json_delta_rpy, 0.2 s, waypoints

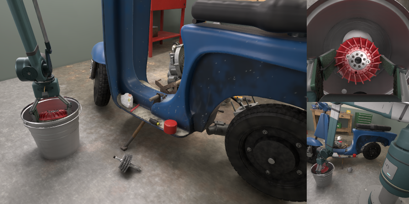R 671 -502 9, -1 1 -100, -49 -87 0, 144. Camera -339 -145 617, 58 -66 -47, -75 -67 2

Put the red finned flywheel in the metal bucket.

{"arm": {"position": {"x": 0.0, "y": 0.0, "z": -7.7}, "rotation": {"roll": -0.1, "pitch": -0.1, "yaw": 0.0}, "grip": 0.82}}
